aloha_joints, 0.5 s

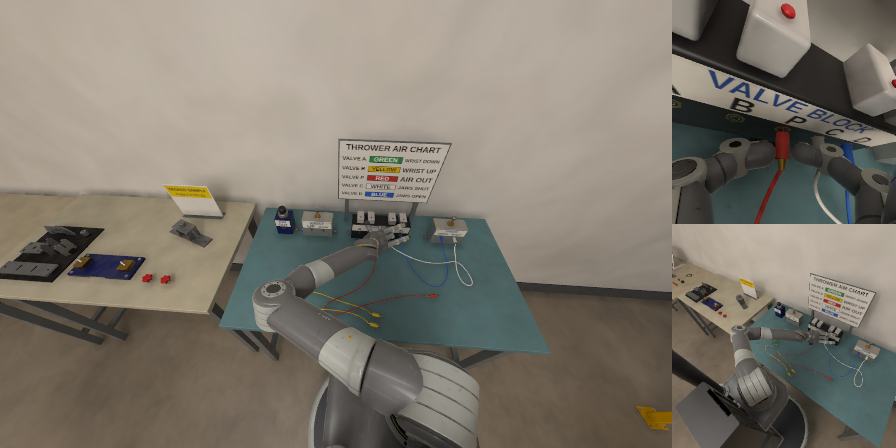R joints -70 101 -66 110 142 33 -7, 712 17 48, 73 -31 -61, 2 -88 47, 16, tips 0 -21 158, 30 125 157, 0 18 162, -30 126 156. Torso joints 869. Base. Head 6 49. Camera 18 165 916, 66 7 -75, 10 -99 0
[-1.220, 1.757, -1.159, 1.928, 2.478, 0.569, -0.119, 0.10, 0.000, -0.021, 0.158, 0.030, 0.125, 0.157, 0.000, 0.018, 0.162, -0.030, 0.126, 0.156, 0.869, 0.000, 0.000, 0.000, 0.102, 0.851]

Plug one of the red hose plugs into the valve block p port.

[-1.231, 1.773, -1.154, 1.934, 2.519, 0.569, -0.139, 0.11, 0.000, -0.020, 0.158, 0.030, 0.125, 0.158, 0.000, 0.017, 0.160, -0.030, 0.125, 0.156, 0.869, 0.000, 0.000, 0.000, 0.100, 0.851]
